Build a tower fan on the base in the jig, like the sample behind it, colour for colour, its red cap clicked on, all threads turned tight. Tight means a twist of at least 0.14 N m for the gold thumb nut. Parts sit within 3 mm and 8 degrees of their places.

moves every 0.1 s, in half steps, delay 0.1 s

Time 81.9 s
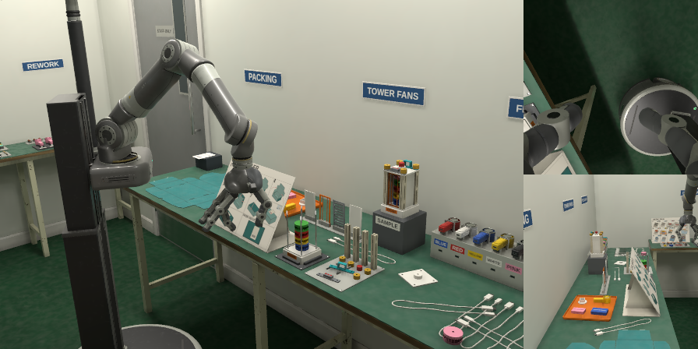C518 R476654612500600500403500476059t500458676i530625657m500540678r470625657e428537685

B471502420
B471502420
B472502421
B472502423
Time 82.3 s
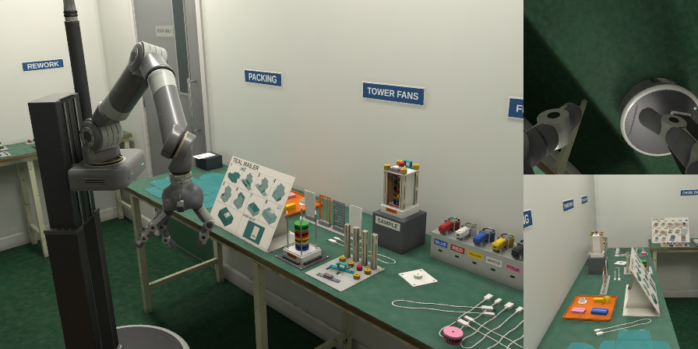C518 R434654584500600500400500500059t500458676i530625657m500540678r470625657e406537665

B473502425
B474502429
B476502434
B478502439
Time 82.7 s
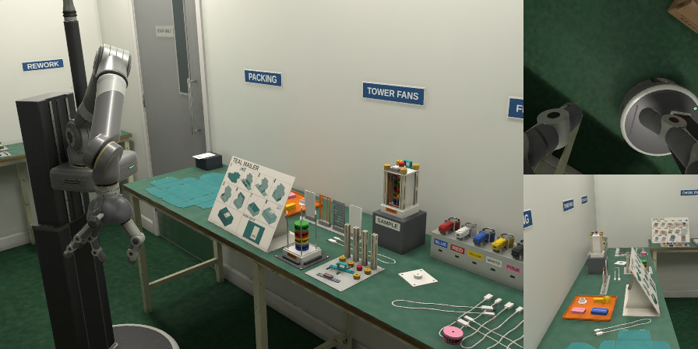C518 R390654567500600500403500523059t500458676i530625657m500540678r470625657e382537653

B480502445
R502500501 B482501451
B484501459
B487501465
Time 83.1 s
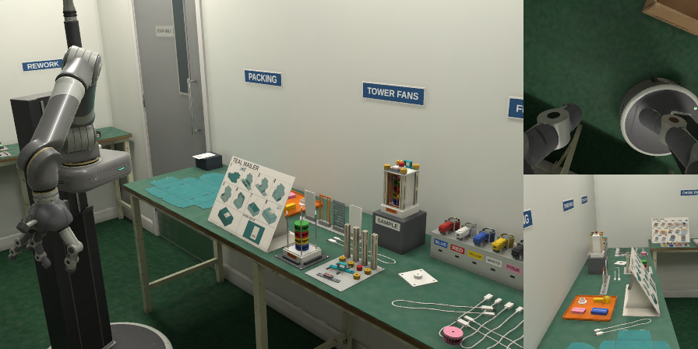C518 R355654561500600500408500540059t500458676i530625657m500540678r470625657e362537647

R502500500 B490501472
R502500500 B493501480
R504500500 B496501489
B500501496
